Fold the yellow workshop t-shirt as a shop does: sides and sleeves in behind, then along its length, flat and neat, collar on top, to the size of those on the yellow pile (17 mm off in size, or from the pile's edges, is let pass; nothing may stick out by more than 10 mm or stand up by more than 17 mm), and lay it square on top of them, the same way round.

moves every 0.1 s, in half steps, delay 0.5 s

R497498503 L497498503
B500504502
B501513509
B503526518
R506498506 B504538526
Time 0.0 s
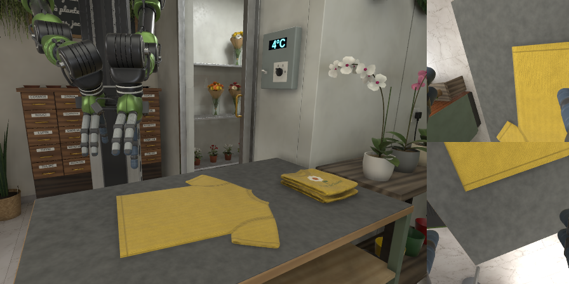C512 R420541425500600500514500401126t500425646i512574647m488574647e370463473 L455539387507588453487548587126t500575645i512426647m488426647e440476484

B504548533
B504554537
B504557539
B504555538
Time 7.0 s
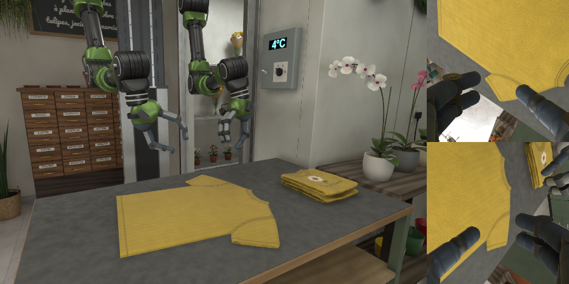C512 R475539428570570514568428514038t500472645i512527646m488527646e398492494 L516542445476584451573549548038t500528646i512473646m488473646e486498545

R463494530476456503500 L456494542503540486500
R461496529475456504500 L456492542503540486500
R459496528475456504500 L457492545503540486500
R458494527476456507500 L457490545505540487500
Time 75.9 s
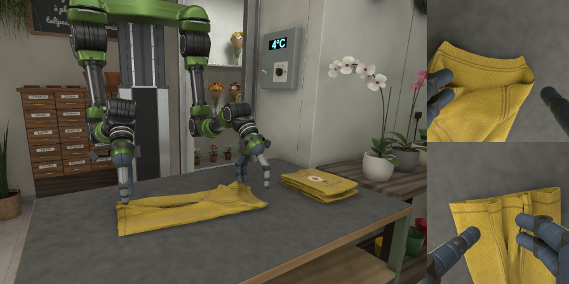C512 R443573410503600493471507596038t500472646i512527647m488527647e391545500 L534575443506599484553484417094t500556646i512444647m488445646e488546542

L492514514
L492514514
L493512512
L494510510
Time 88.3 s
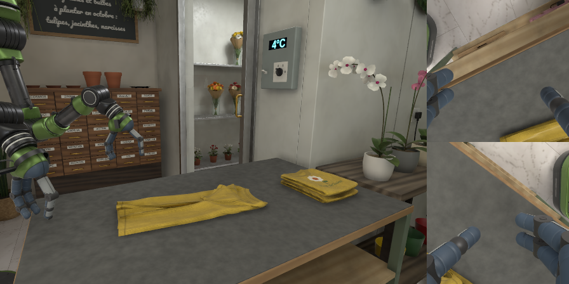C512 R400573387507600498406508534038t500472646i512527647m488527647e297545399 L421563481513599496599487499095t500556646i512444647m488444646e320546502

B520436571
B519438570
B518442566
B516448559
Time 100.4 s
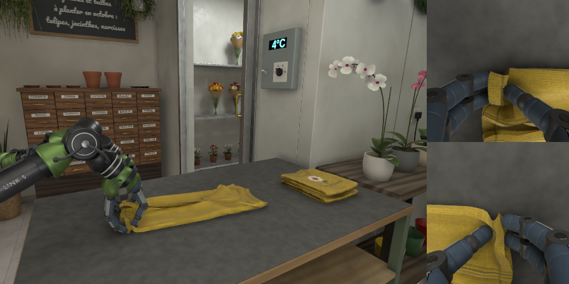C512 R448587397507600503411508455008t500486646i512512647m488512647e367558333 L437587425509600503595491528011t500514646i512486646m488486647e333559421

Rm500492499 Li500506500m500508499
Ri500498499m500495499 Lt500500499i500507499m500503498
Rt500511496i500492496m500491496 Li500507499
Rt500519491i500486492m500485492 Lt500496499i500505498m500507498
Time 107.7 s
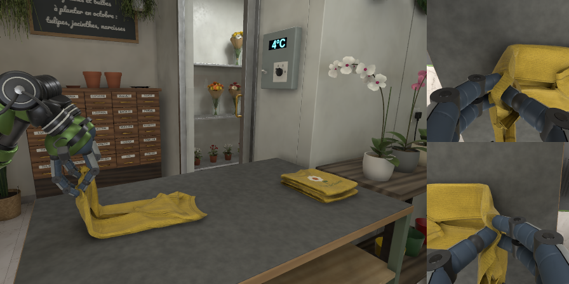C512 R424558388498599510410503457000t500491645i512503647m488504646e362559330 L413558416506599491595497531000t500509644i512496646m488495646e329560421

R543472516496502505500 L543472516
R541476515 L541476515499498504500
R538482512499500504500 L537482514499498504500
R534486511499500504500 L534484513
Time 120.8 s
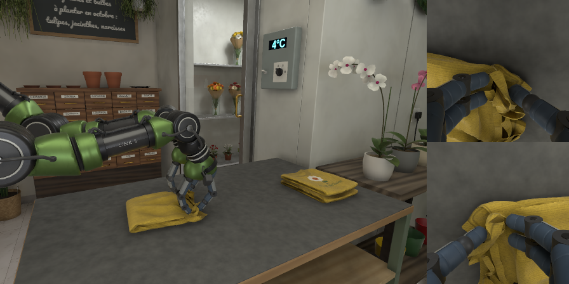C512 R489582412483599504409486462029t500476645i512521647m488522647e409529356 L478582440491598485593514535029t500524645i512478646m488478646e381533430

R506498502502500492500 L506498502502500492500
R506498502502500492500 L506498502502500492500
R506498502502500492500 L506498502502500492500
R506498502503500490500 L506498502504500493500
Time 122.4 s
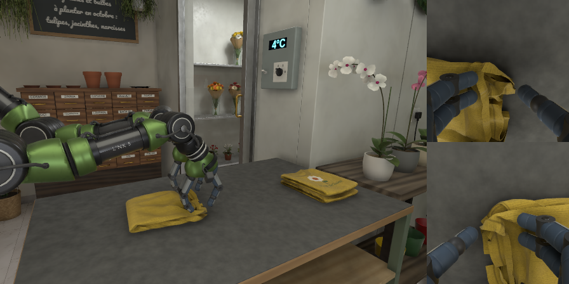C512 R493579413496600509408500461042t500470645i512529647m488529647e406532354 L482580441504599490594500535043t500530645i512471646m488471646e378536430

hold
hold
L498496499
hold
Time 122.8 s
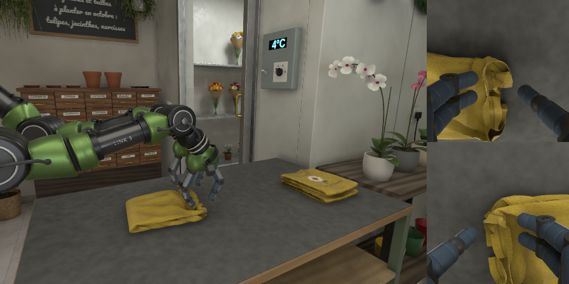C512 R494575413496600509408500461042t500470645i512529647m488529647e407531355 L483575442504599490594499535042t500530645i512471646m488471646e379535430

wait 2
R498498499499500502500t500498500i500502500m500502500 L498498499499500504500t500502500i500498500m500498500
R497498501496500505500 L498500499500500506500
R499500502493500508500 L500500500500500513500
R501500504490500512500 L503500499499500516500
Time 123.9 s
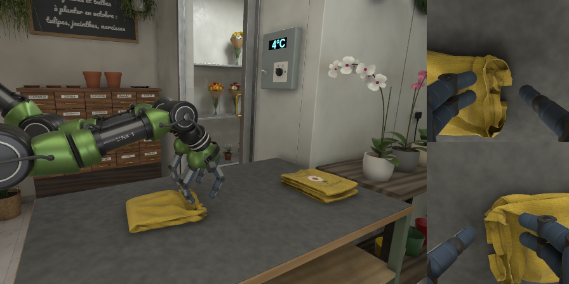C512 R494574413494600508408498461045t500468645i512531647m488531647e409529356 L483574442501600490593502535046t500532645i512469646m488469646e381533430

L496498499501500504500
hold
hold
hold
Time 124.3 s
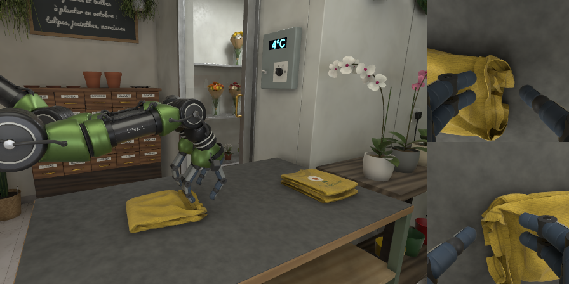C512 R494574414486599501408488462046t500468645i512531647m488531647e413522359 L483574442491599489593512535046t500532645i512469646m488469646e386527431

R498500499
R498510499e506502502 L498508499e506504502
R498526499e506518502 L498524499e506520502
R496544499e506536502 L498544499e506536502
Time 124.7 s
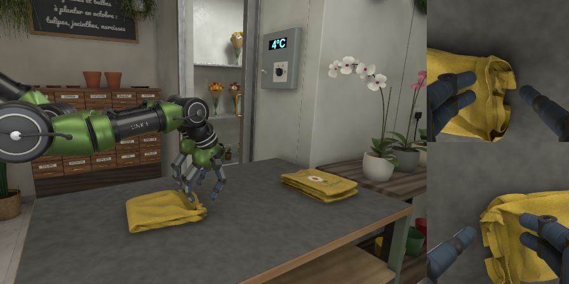C512 R494574414484599499409485462046t500468645i512531647m488531647e415520360 L483574442487599489592516535046t500532645i512469646m488469646e388525431

R498552499e506546502 L498552499e504546501
R498548499e506546502 L498550499e504546501
R499532497e506532502 L498534499e504534501
hold
R497504497
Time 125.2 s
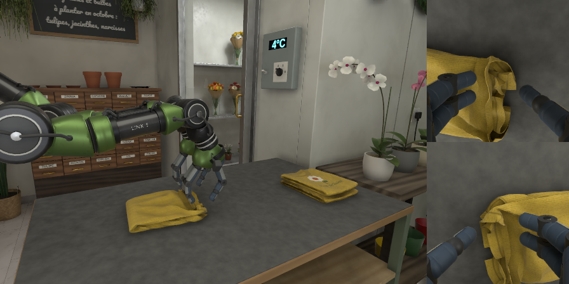C512 R494576414484599499409485462046t500468645i512531647m488531647e415521360 L483576442487599489592516535046t500532645i512469646m488469646e388526431

hold
R496500499
hold
hold
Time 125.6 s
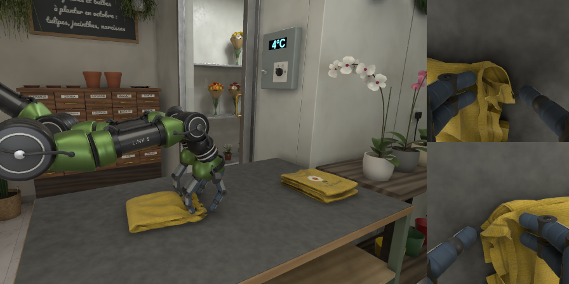C512 R495583414484599499409485462046t500468645i512531647m488531647e415528360 L483584442487599489592516535046t500532645i512469646m488469646e388534431

hold
R496500499 L496500499
R496502499 L496502499
R496504499 L498504499
R498506499 L498506499
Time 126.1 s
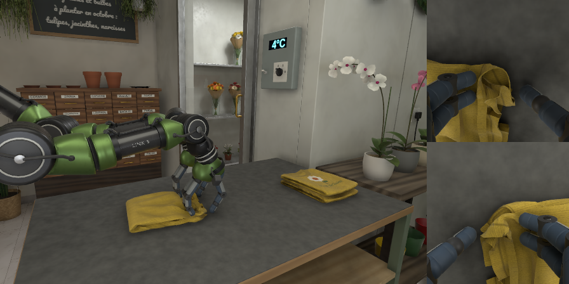C512 R494584414484599499409485462046t500468645i512531647m488531647e415529360 L483584442487599489592516535046t500532645i512469646m488469646e388535431

R499506497 L498506499
R499506497 L498506499
R499506497 L496506499
R496506499 L499506497i500501501
hold
Lm500501501
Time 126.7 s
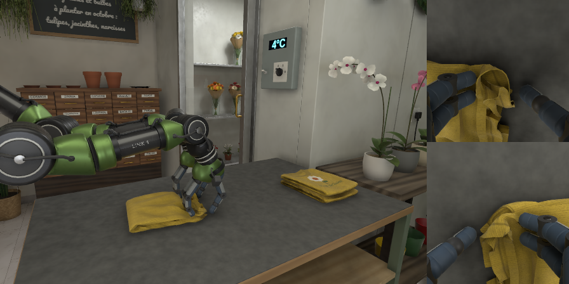C512 R494585414484599499409485462046t500468645i512531647m488531647e414529360 L483585442487599489592516535046t500532645i512469646m488469646e388535431

hold
L496504499
Lm500501500
hold
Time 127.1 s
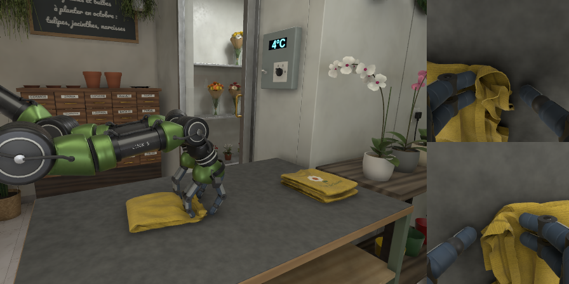C512 R494586414484599499409485462046t500468645i512531647m488531647e415529360 L483586442487599489592516535046t500532645i512469647m488469646e388535431

hold
hold
Lt500500501
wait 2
Rt500499501 Li500500499m500500499
Rt500504501i500495500m500495500 Lt500495500i500506500m500506500
R496502499499500504500t500505500 L497504497499500504500i500505500m500505500
R494502498498500508500t500505500i500495500m500495500 L495504496498500506500t500494500i500505500m500505500
R490502497497500510500t500506500i500495500m500495500 L492504498498500508500t500494500i500505500m500505500
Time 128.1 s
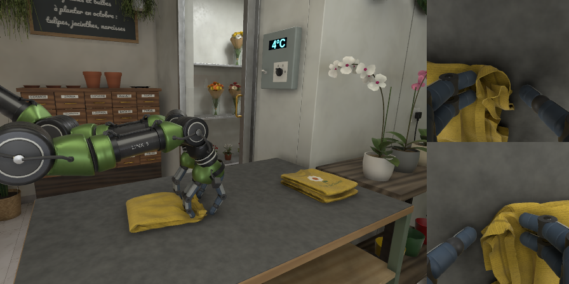C512 R494586414484599499409485462046t500468645i512531647m488531647e414530360 L483586442488599490592515535045t500532646i512469647m488469647e388535431

R491502495497500510500i500495500m500495500 L490504497496500507500t500494500i500505500m500505500
R489504494497500510500t500506500i500495500m500495500 L490504497496500507500t500494500i500505500m500505500
Rt500506500i500495500m500495500 L490504497497500510500t500494500i500505500m500506500
R491502495498500508500t500506500i500495500m500495500 L490504497498500508500t500494500i500505500m500506500
R491502495498500508500t500506500i500495500m500495500 L490504497498500508500t500494500i500505500m500506500
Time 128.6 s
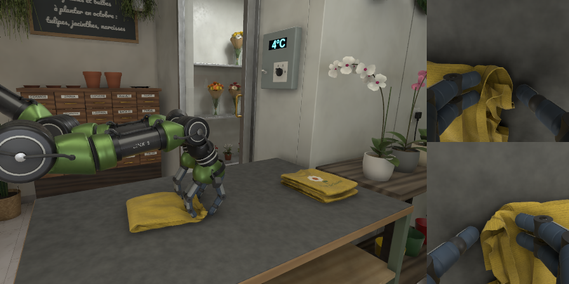C512 R494586414483599499409484462038t500471646i512526647m488526647e415529361 L483586442486598489592517535037t500528646i512474647m488474647e389534431

R491502495498500508500t500506500i500495500m500495500 L490502497498500508500t500494500i500505500m500506500
R491500495498500508500t500506500i500495500m500495500 L490502497t500494500i500506500m500506500
R491500495t500506500i500495500m500495500 L490500497498500506500t500494500i500506500m500506500
R491498495498500506500t500506500i500495500m500494500 L490500497t500493499i500506499m500507499
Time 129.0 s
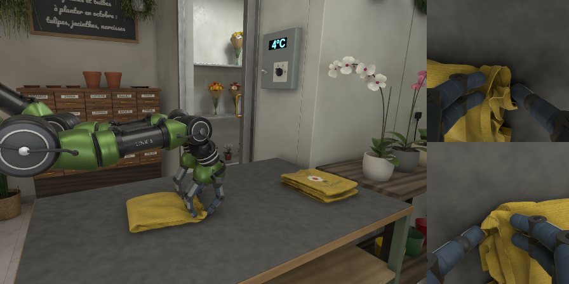C512 R494586414479598497410479462025t500477646i512520647m488520647e417526361 L483586442482598487591521535024t500521646i512480647m488480647e390532431

R490498497t500506500i500494500m500494500 L490500497499500504500t500493499i500506500m500507499
R490496497499500504500t500507500i500494500m500494500 L492498498499500504500t500493499i500505500m500507499
Rt500507499i500494499m500493499 L492498498499500504500t500494499i500505500m500507499
R492496498497500503500t500508499i500494499m500493499 L492498498499500504500t500499499i500506499m500507499
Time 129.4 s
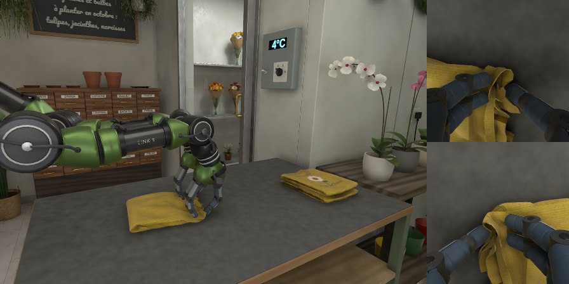C512 R493586413476597496410476463015t500483646i512515647m488515647e417524362 L482586441480597486591524535014t500516646i512485647m488485647e391531432

Rt500508499i500494500m500493499 Lt500499499i500507499m500507499
Rt500502499m500493499 Li500507499m500502499
R497498497500500500500i500493499m500492499 Li500507499
Rt500512495i500492496m500491496 Lt500495498i500504498m500505498
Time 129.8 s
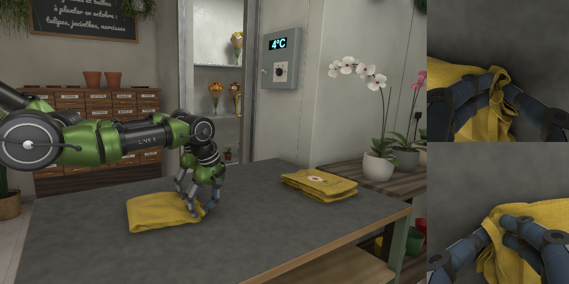C512 R492586413473596495411474463002t500489647i512509647m488510648e418524362 L481586441477596486590526535004t500511647i512490648m488490648e391530432

Rt500523489i500486492m500485492 Lt500484493i500511494m500514495
Rt500532482i500479488m500478487 Lt500475487i500518490m500521491
Rt500531481i500478488m500477487 Lt500471483i500522487m500524487
Li500522488m500523488
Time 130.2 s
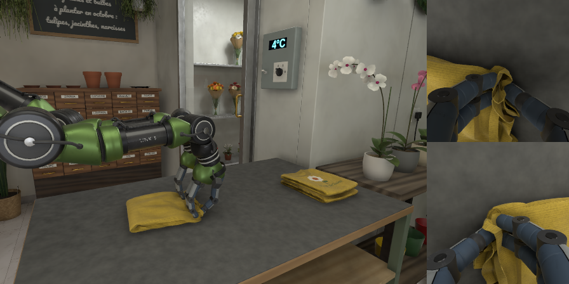C512 R491585413472596494411472463000t500490647i512506648m488507648e418523362 L480585441476596485590527534004t500514647i512493648m488491648e392530432

hold
Rt500529482
hold
hold
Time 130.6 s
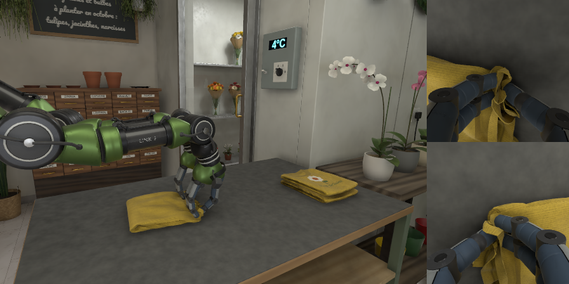C512 R491585413472596495411472463000t500493646i512505647m488507648e418523362 L480586441476596485590528534001t500512645i512494647m488493647e392530432

hold
hold
R496498499
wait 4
R497498497
hold
hold
hold
R496496499 L498498499
R496494499501500498500 L496494499501500498500
R494488498 L496490499
R492484498501500496500 L492484498501500496500
R491480495502500494500 L492480498502500494500
R491478495502500494500 L491476495502500494500
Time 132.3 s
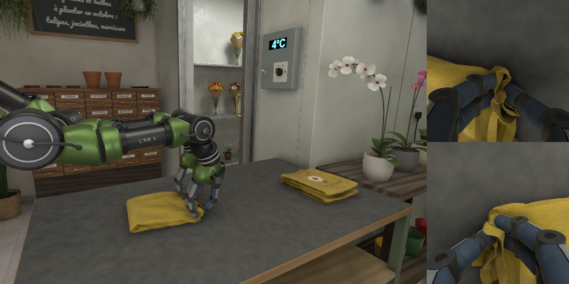C512 R491585413472596495411472463000t500493646i512505647m488507648e418523362 L480586441476596485590528534001t500512645i512494647m488493647e392530432

R491474495502500494500 L491476495502500494500
R489474494502500494500 L489474494502500494500
R489474494 L489476496502500494500
R487476496501500496500 L489478496
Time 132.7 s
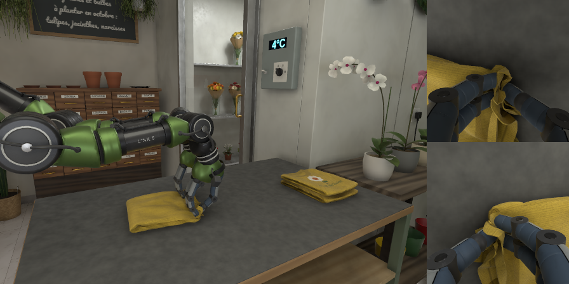C512 R491584413474596495411474463000t500493646i512505647m488507648e417525362 L480584441477596485590527534001t500512645i512494647m488493647e391531432

R489482496501500496500 L490480497501500496500
R490486497 L492484498
hold
hold
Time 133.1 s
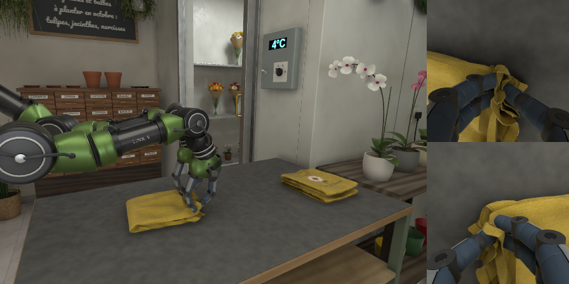C512 R490580412477597496410477463000t500493646i512505647m488507648e414530360 L479580440481597487591523535001t500512645i512494647m488493647e388535431

hold
hold
R498496499
hold
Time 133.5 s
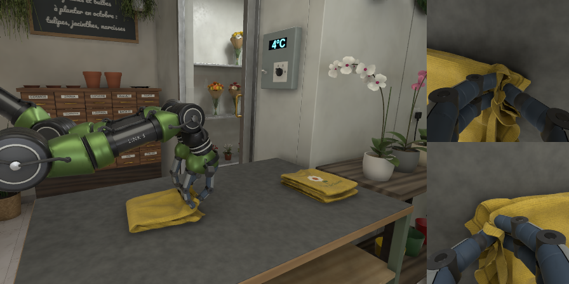C512 R489578412479598497410479463000t500493646i512505647m488507648e413532360 L478578440482598487591521535001t500512645i512494647m488493647e387536431

Re506506502 L498496499e504506499
R498496499e506514502 Le506516500
Re508524502 Le508524501
Re510528503 L498496499e510528501
Re509532505 Le512532502
Re511534506 Le513534500
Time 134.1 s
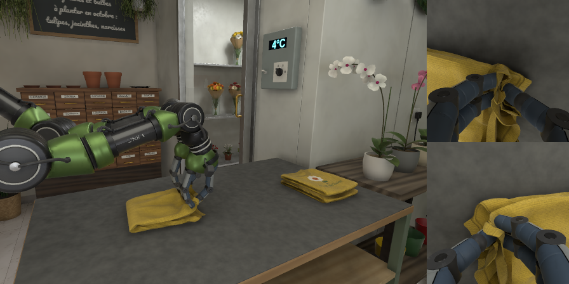C512 R488577412479598497410479463000t500493646i512505647m488507648e413532359 L478578440482598487591521535001t500512645i512494647m488493647e387536431

Re511534506 Le515534500
Re511530506 L498498499e515530500
R499498497e511526506 Le513526500
Re510520503 Le510520501
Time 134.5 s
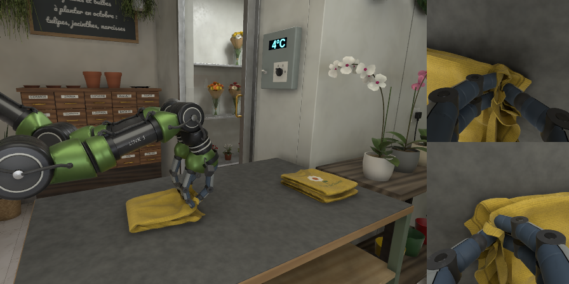C512 R489577412479598497410479463000t500493646i512505647m488507648e413536360 L478578440482598487591521535001t500512645i512494647m488493647e388540431

R499500497 L498500499
hold
hold
hold
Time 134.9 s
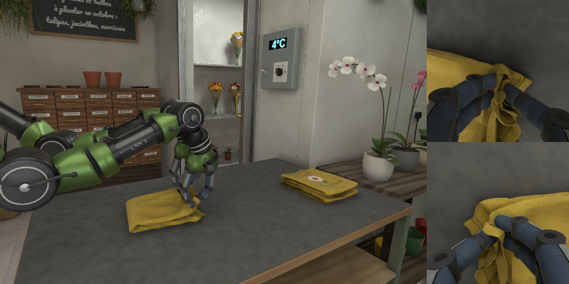C512 R489577412479598497410479463000t500493646i512505647m488507648e414542361 L478578440482598487591521535001t500512645i512494647m488493647e389546431

R498502499 L498500499501500498500
R498504499501500498500 L499502497
R500506500501500496500 L501506498503500497500
R500510500502500494500 L503510499504498495500
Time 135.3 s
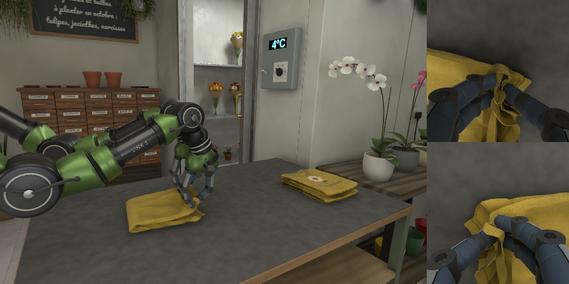C512 R489577412479598497410479463000t500493646i512505647m488507648e415545361 L478578440482598487591521535001t500512645i512494647m488493647e390549431

R502512501502502494500 L502512501504498493500
R502514501504502493500 L504514501502498492500
R504516501504502493500 L503514499502498492500
R503516499502502492500 L503516499
R503512499 L503512499502498494500
L502508501
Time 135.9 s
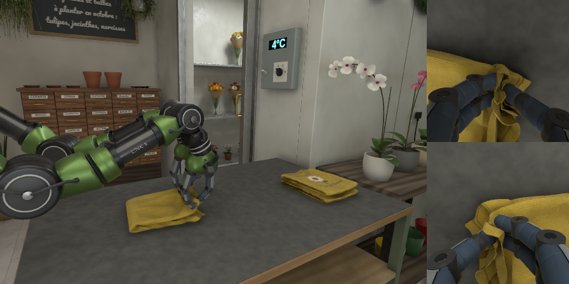C512 R489578412480598497409480462000t500493646i512505647m488507648e415546361 L478579440484598488592520535001t500512645i512494647m488493647e390550431

R500504500501500498500 L500504500
hold
hold
hold
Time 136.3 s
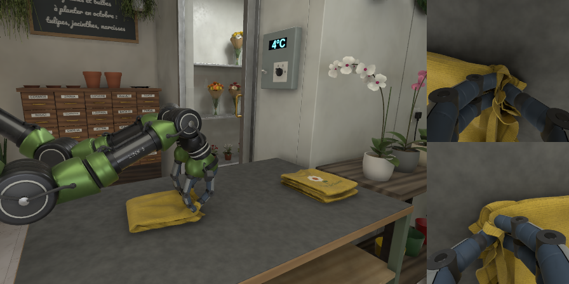C512 R490581412483599499408484463000t500493646i512505647m488507648e413548360 L479581440487599489592516536001t500512645i512494647m488493647e388552430

hold
hold
R500498500t500527483i500481489m500479488 L500498500t500474485i500520489m500520489
R504498501t500512492i500494495m500492494 L504498501t500487493i500507495m500508495
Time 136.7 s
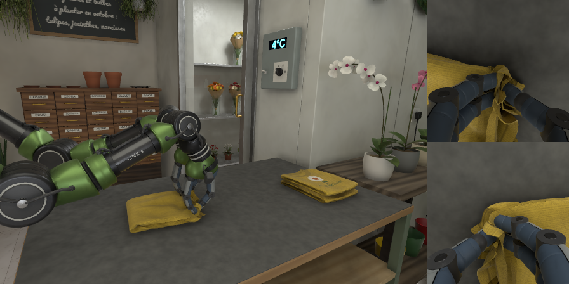C512 R490582412485599499408486463000t500493646i512505647m488506648e413549360 L479582440489599490592514537001t500512645i512494647m488493647e388553430

R506496502t500491498i500512499m500510498 L506498502t500505499i500489499m500490499
R508496502t500480500i500520500m500519499 L508498502t500515500i500481500m500481500
R506496502t500478501i500522501m500520500 L508496502t500517501i500480500m500480500
R506496502t500486501i500513501m500513501 L508496502t500512501i500487501m500487501
R506496502t500495500i500505500m500505500 L505496504t500504500i500495500m500495500
R506498502t500500499 L505498504
R508498502t500501500m500499500 L505498504t500499500m500501500
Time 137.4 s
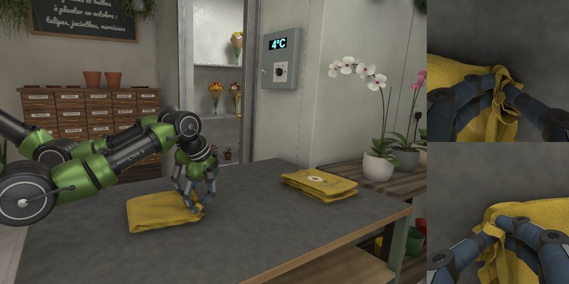C512 R491582412485599499408486463000t500492644i512507645m488509646e413548360 L480582440489599490592514537003t500512644i512492646m488491646e388552430

R508498502 L508498502
R508498502 L508496502
R506498502 L506496502
R506496502 L506496502
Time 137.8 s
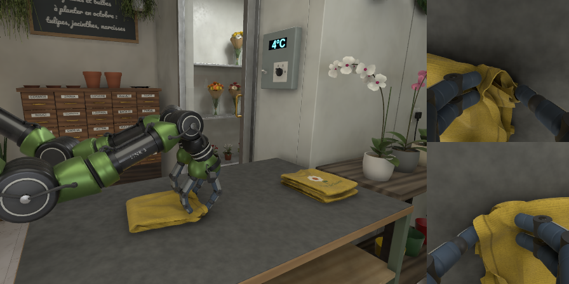C512 R492582413485599499408486463037t500472646i512526647m488527646e414547360 L481582441489599490592514537037t500528645i512474646m488473647e389551430

R506496502 L506498502
hold
hold
hold
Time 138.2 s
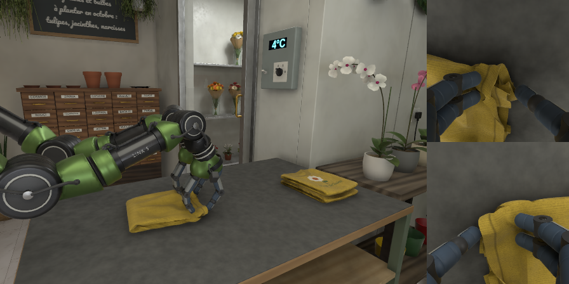C512 R493582413485599499408486463036t500473645i512526646m488526646e415545361 L483582441489599490592514537036t500527645i512474646m488474647e390549431

hold
R498500499 L498498499
R498502499499500502500 L498502499499500504500
R499506497498500506500 L498506499498500506500
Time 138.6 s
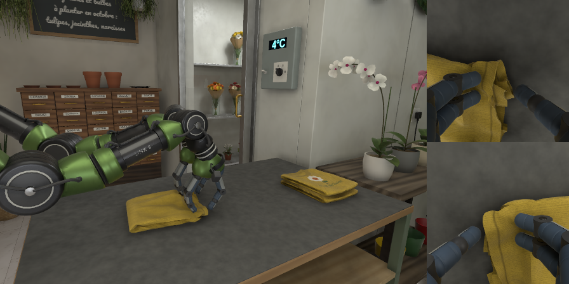C512 R495581414485599499408486463036t500473646i512526646m488526646e416544361 L484582442489599490592514537036t500527645i512474646m488474647e391548431

R501508498497500510500 L500508500497500510500
R501510498496500511500 L500510500497500510500
R500510500496500511500 L500510500496500511500
R498510499497500510500 L497510501497500510500
R498506499 L497506501498500508500
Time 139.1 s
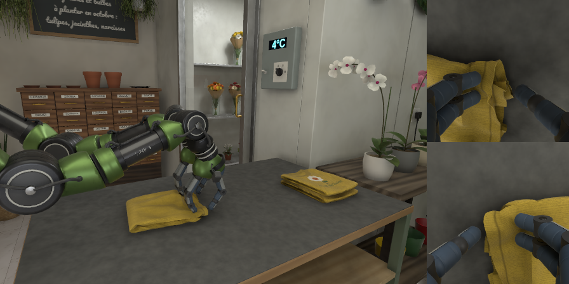C512 R495582414485599499408485463036t500473646i512526646m488526646e416543361 L484582442488599489592515537036t500527645i512474646m488474647e391548431

R498506499499500504500 L498506499
R498504499 L498504499
R498504499 L498504499
L498504499
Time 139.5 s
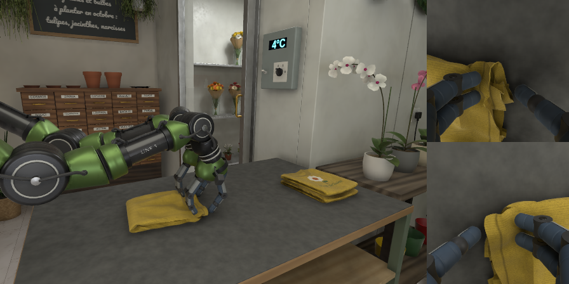C512 R495584414478598497409478464036t500473646i512526646m488526646e419538362 L484584442482598487591521537036t500527645i512474646m488474647e394544432

R496504499
L498504499
hold
hold
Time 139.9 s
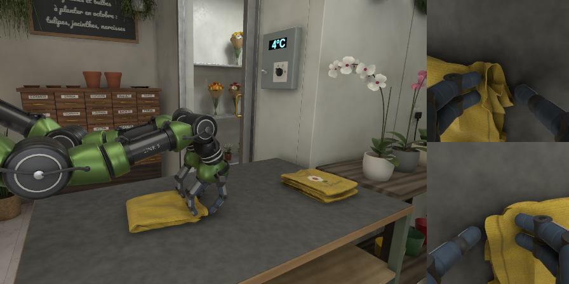C512 R495585414476597497410477464036t500473646i512526646m488526646e420537363 L484585442480597487590524536036t500527645i512474646m488474647e395542432

hold
R496502499496500505500t500504500i500496500m500496500 L494504498496500505500t500497500i500504500m500504500
R494502498495500509500t500505500i500495500 L492504498495500509500t500496500m500505500
R491502495494500513500t500505500m500495500 L490504497494500513500i500504500m500505500
R489502494496500511500t500505500i500495500m500495500 L489506496496500513500t500496500i500504500m500505500
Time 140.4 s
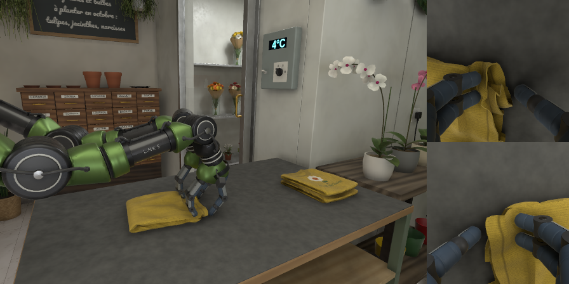C512 R495585414477597497410477464036t500473645i512526646m488526646e420537363 L484586442480597487590523537035t500526645i512474646m488474647e395542432

R489502494496500511500t500501500i500499500m500499500 L489506496496500511500t500496500i500504500m500504500
R491502495t500507498i500494499m500495499 L489506496497500510500t500499501i500501501m500501500
R491502495498500506500t500516494i500487496m500488496 Lt500491497i500507498m500508497
Rt500524489i500481493m500481493 Lt500481492i500515494m500516494
Rt500520491i500484494m500484494 Lt500476489i500520492m500520492
